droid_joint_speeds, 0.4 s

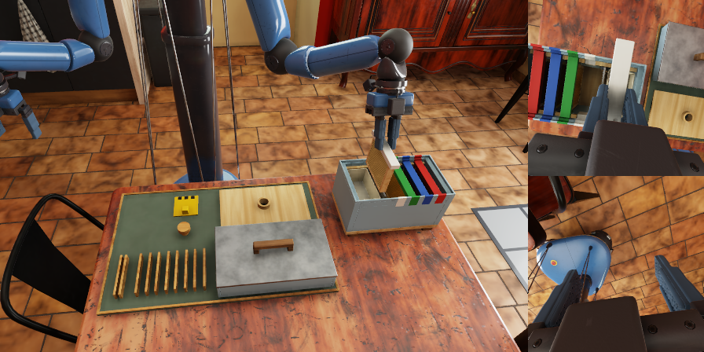R joints 29 -3 116 0 -113 -29, 364 -376 202, 0 0 -100, 0 -100 0, 94. L joints 58 17 101 19 -101 -40, 405 604 281, 42 7 -91, 19 -98 1, 21. Torso joints 817. Base. Camera 1110 353 843, -71 -4 -70, -8 100 2

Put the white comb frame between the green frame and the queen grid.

[0.00, 0.00, -0.01, 0.00, 0.00, 0.00, 0.00, 0.23, 0.17, -0.31, 0.06, 0.07, -0.24, 1.00, 0.000, 0.000, 0.000, 0.000]
